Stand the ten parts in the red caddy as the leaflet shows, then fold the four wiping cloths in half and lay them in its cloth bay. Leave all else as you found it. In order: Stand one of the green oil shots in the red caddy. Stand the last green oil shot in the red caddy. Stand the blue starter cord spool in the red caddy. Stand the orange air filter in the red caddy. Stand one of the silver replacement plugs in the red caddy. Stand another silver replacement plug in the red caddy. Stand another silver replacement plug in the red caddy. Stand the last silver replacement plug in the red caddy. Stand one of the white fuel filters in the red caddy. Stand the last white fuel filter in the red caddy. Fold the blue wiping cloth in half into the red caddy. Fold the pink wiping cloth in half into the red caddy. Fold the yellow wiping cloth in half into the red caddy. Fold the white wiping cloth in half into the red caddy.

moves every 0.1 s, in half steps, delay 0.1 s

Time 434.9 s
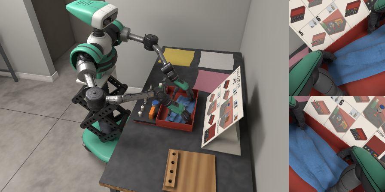C539 R539737494504600508598497481096t515490623i521603625m504606625r488606621l473600604e430684477 L550736535500600491407503535096t515511623i521395624m503395626r487394622l472400604e505684631

R500474500t501500500 L500480500500500503500
R500470500t500499500 L500472500m501500500
R498466499 L500468503m501497499
R494468498t499505501i500498500m500497500r500497500l499496502 L499468504t500494501i500507501m500500499r500502500l500504502
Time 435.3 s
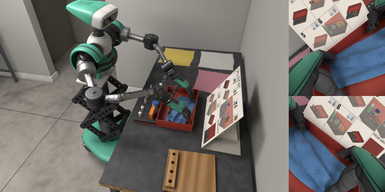C539 R539731494504600508598497481096t516489623i521603625m504605625r488606621l473600604e430682477 L550731535499600491407502535096t515511623i521395624m504397626r487394622l472400604e505682631

R488470496t499512501i500493500m500492500r500491500l499492504 L499470509t500488501i500512501m500507499r500508500l500508504
R483472493t500514501i500490500m500488500r500487500l500488504 L496470512t500485501i500515501m500511500r500511500l500511504
R481474492t500510500i500492499m500488500r500488500l500488502 L497472518t500488500i500513500m500512500r500511500l500511503
R478476490502500501500i500491499m500488500r500488500l500489501 L496474519500500503500t500489500i500512500m500512500r500511500l500511501
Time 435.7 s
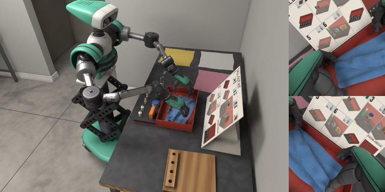C539 R536725493504600508598497481076t515502626i521593626m504594625r488593621l473587609e426680476 L550725537499600491407502535072t515496625i521411625m504407625r487405622l473412609e506680634

R477478491i500489500m500488500r500488500l500488500 L498478520t500488500i500512500m500512500r500511500l500512500
R480478491t500501498i500488500m500488500r500488500l500489500 L496480519t500487500i500512500m500512500r500511500l500511500
R483482493t500507499i500488500m500488500r500488500l500495500 L496482517t500489500i500512500m500512500r500512500l500505500
R485486494t500511500i500488500m500488500r500488500l500496500 L498484513t500491500i500505500m500512500r500512500l500505500
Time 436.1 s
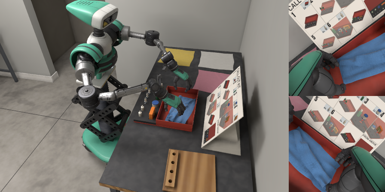C539 R531720491504600509598498481058t515506624i521579625m504579625r488578621l473574609e422678474 L549721541497600491406501535043t515482625i521426625m504422625r487419622l473425609e507678638

R489490495t500512500i500495500m500495500r500495500 L499490509t500498500i500504500m500505500r500511500
Rt500512500i500495500m500495500r500495500 L498494506t500497500i500502500m500505500r500506500
R498498499t500503500i500499500m500499500 L499498502t500499500m500501500r500503500
Rt500504499i500495499m500496499 Lt501491498i500505499m500503499r500501500
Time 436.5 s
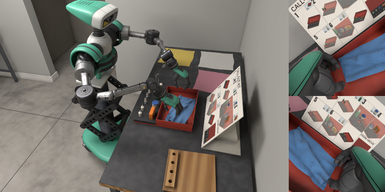C539 R530719490504600509598498481037t515519624i521571625m504571625r488570621l473572609e421677474 L549719543497600491406501535033t515478625i521430625m504429625r487429622l473428609e508678639

Rt500501500i500498500m500498500 L500500500t500498500i500501500m500501500
Rt500505500 Lt501492498i500504499m500503499
Rt500502500 Lt500502501i500498501m500500501
Rt500509498i500496499m500498499r500495500l500494500 Li500498500
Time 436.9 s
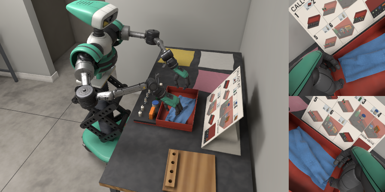C539 R530719490504600509598498481032t515522624i521569625m504570625r488570621l473572609e421677474 L549719543497600491406501535024t516472623i521433625m504431625r487430622l473428609e508678639

R499500502t500504500i500495500m500495500l500495500 L501502498
R498504503r500495500l500495500 L502504497i500499500
R495508504t500501501i500497500m500496500 L503510495500500497500t500501500
R492512504500498500500t500503500i500498500m500497500 L506514492e500498493
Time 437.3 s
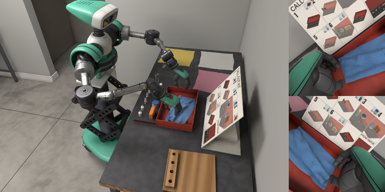C539 R530720491504600509598498481023t515526624i521565625m504565625r488564621l472566609e420677474 L550720542498600491407501535030t515475625i521431625m504430626r487430622l473428609e507678639

R491516506t500504500 L509518487498500496500
R488520506500496500500i500499500m500499500 L510520482498500496500
R487522508498496499500t500510497i500494498m500497499 L511524481499500494500
R487526508498496499500t499500500i500499500m499500500 L511524481499500494500
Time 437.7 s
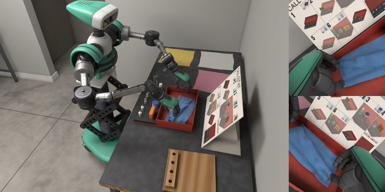C539 R527724492504600508599498483015t515532624i521562625m504562625r488564621l472566609e418678474 L552725538501600490407504536030t515476625i521431625m504430626r487430622l473428609e507679635

R489528509t500506499i500497500m500498500 L511524484497500493500
R489526509500496500500t500496502i500503502m500501501 L509526484
R492526504i500502500 L508530489498500496500
R496526502i500502500 L503530492
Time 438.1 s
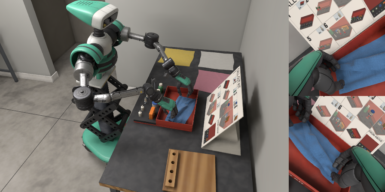C539 R525730494504600508599497486015t515532624i521562626m504562625r488564621l472566609e416679473 L554730535504599489407508536030t515476625i521431625m504430626r487430622l473428609e505682632

R500522500m500501500 L502526497
R500516500 L500520500
R500510500 L500514500
R499506502 L500508500
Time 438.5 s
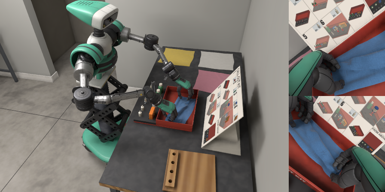C539 R525734494504600508599497486017t515531625i521563625m504563625r488564621l472566609e416680474 L554735535505599489407508536030t515476625i521431625m504430626r487430622l473428609e505684631

hold
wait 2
Rt500503499m500499500r500495500l500495500
Rt500508498i500497499m500498499r500494500l500494500
Rt500501500i500499500m500499500r500497500l500497500
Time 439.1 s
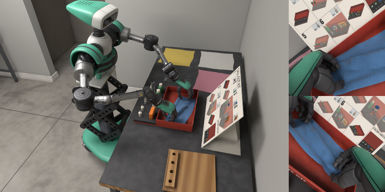C539 R525734494504600508599497486015t515532624i521563625m504562625r488561622l472563609e416680474 L554736535505599489407508536030t515476625i521431625m504430626r487430622l473428609e505685631

Rt500503500i500499500r500498500l500498500
Rt501507498i500497499m500498499r500498500l500498500
Rt501513496i500494498m500496499
Ri500494498r500498500l500498500
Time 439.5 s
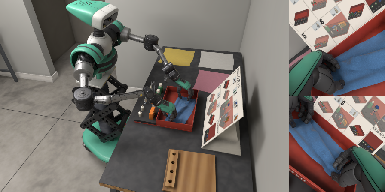C539 R525734494504600508599497486006t516539623i521559624m504561625r488558622l472560609e416680474 L554736535505599489407508536030t515476625i521431625m504430626r487430622l473428609e505685631

hold
Rm500498500r500499500l500499500
Ri499497500r500499500l500499500
Rt500503499r500499500
Rm500499499r500498500l500498500
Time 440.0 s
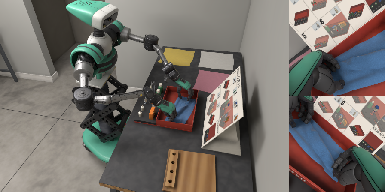C539 R525734494504600508599497486000t516546621i520556624m504557624r488555622l472557609e416680474 L554736535505599489407508536030t515476625i521431625m504430626r487430622l473428609e505685631

Rt501504499i500496499m500498499
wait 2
Rr500499500l501499500
Rt501504499
hold
Ri500496499m500498500
Rt501505498
Rr500499500l500499500
R500494500t500503499 L499500502
R500484500t500501500i500497499m500499500 L499502502
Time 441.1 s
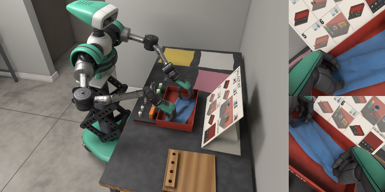C539 R525734494504600508599497486000t516546621i521556625m504555624r488553622l473555609e416680474 L554736535505599489407508536030t515476625i521431625m504430626r487430622l473428609e505685631

R500476500t500498501i500499500m500500501 L500504500
R500476500t500497501 L500504500
R500482500t500497501r500499500l500499500
R500490500t500493502i500501500m500502500r500505500l500505500
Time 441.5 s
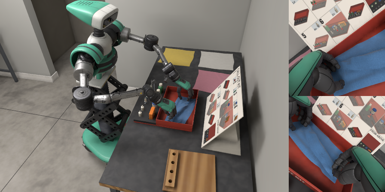C539 R525730494504600508599497486000t515543623i521556625m504555625r488552622l473554609e416679473 L554736535505599489407508536030t515476624i521431625m504430626r487430622l473428609e505685631

hold
hold
hold
L500500500
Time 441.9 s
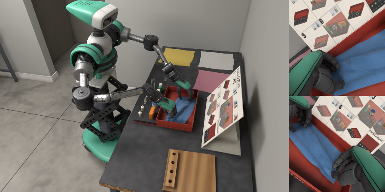C539 R525729494504600508599497486005t515537624i521557625m504557625r488557622l473559609e416679473 L554736535505599489407508536030t515475624i521431625m504430626r487430622l473428609e505685631

hold
L500504500
Lt500501500
L500506500
hold
Lt500501500
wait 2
L500506500
L494506501
L490506503t500502501
L488506504
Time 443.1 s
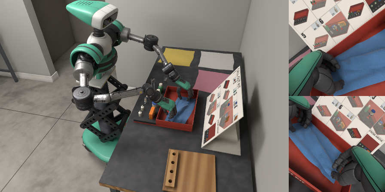C539 R525729494504600508599497486005t515537624i521557625m504557625r488557622l473559609e416679473 L554736535505599489407508536029t515474624i521431625m504430626r487430622l473428609e505685632

L488508504
L488508504
L488508504t500506501
L488508504
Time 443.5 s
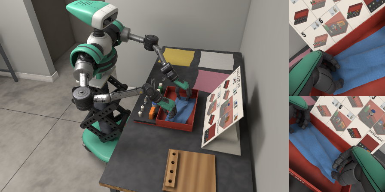C539 R525729494504600508599497486005t515537624i521557625m504557625r488557622l473559609e416679473 L551736535505599489407508536027t515473624i521431625m504430626r487430622l473428609e505686633

L488508504t500507501
L488508506t500507501
L487508505t500508501
L488508504
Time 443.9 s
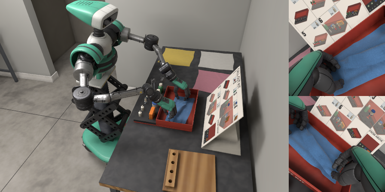C539 R525729494504600508599497486005t515537624i521557625m504557625r488557622l473559609e416679473 L549736536505599489407508536029t515474624i521431625m504430626r487430622l473428609e505686635

L488510504
L488508504t500507501
L489508505
hold
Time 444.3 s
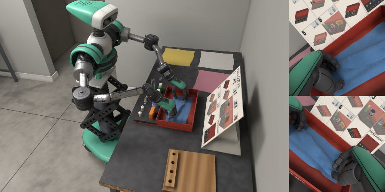C539 R525729494504600508599497486005t515537624i521557625m504557625r488557622l473559609e416679473 L546736537505599489407508536030t515476624i521431625m504430626r487430622l473428609e505686636

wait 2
Lt500509501i500498500m500498499r500498500l500498500
L502508501502500501500
L504508501502500504500t499512501i500496500m500496500r500496500l500496500
L506508499t499511501
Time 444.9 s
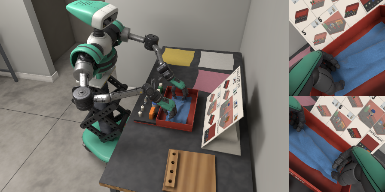C539 R525729494504600508599497486005t515537624i521557625m504557625r488557622l473559609e416679473 L546736537504599489407507536035t516478624i521429625m504429625r487428622l473426609e505686635

L504508498
Li500499500m500499500
hold
hold
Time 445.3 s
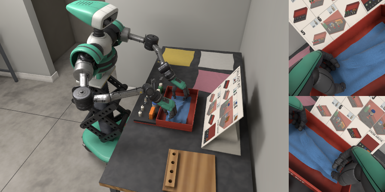C539 R525729494504600508599497486005t515537624i521557625m504557625r488557622l473559609e416679473 L547736536502599490407506536043t515484625i521426625m504426625r487425622l473424609e505686635

Lt500506500i500497500m500497500r500498500l500497500
L503508500502500501500t500506499
L506508499t500508499i500496500m500496500r500496500l500496500
L506506499502500501500i500497500m500496500l500497500
L506506499m500495500r500497500
hold
